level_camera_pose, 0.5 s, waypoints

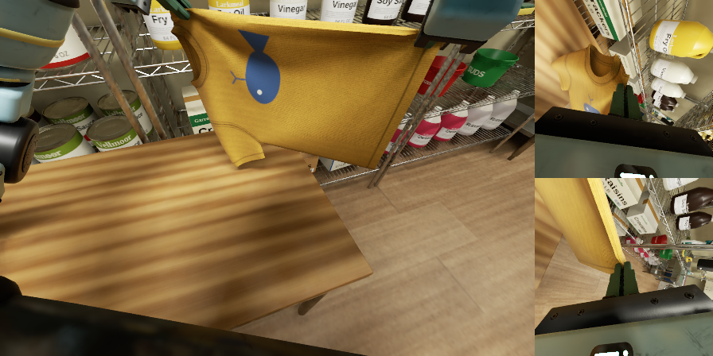R 195 77 292, 30 67 68, 27 -74 61, 3. L -145 83 443, 30 67 68, 27 -74 62, 3. Base. Head 8 50. Camera 1252, 0 77 64, 100 0 0
R549519323530567568527426561003 L464521361530567568527426562003 B500500500 E500500

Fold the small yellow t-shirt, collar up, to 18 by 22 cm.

R549519323530567568527426561001 L464520361530568567528427562001 B480443517
